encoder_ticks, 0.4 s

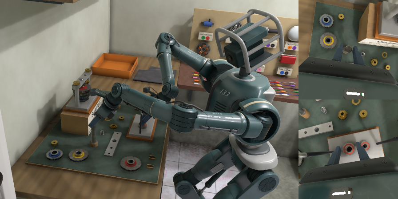R joints 118 24 -120 126 -111 75 120, 430 -104 72, 53 -14 -84, -26 -97 0, 48. L joints 101 12 -101 67 -97 58 39, 658 7 131, 53 -19 -83, -35 -94 -1, 30. Torso joints 285. Base. Camera 609 1103 825, -15 -87 -46, -99 13 8
3391,2324,678,3486,785,2900,3409,48,3203,2186,895,2807,941,2713,2493,30,285,0,0,2048

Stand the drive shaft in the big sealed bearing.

3498,2456,704,3473,890,2909,3227,34,3152,2184,868,2814,896,2665,2525,30,286,0,0,2048
